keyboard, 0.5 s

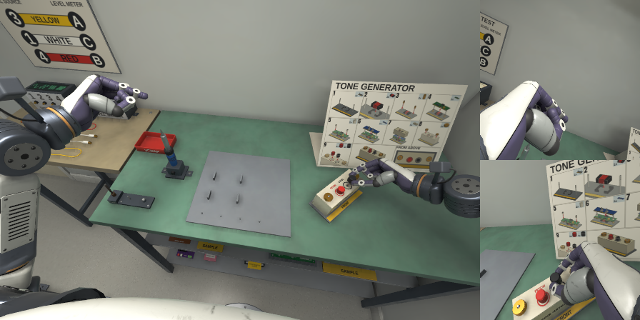R 344 493 346, -76 64 11, 16 1 99, 6, tips 16 32 124, 16 61 125, 6 45 62, -10 42 56, -22 42 50. L -211 241 384, 83 35 43, 35 28 -89, 0, tips 21 -43 81, 18 -44 123, 7 -44 74, -10 -40 66, -22 -39 60. Base. Camera 1446, 0 76 65, 100 0 0

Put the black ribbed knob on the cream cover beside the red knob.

R> d1 f8 k2 l2 x6
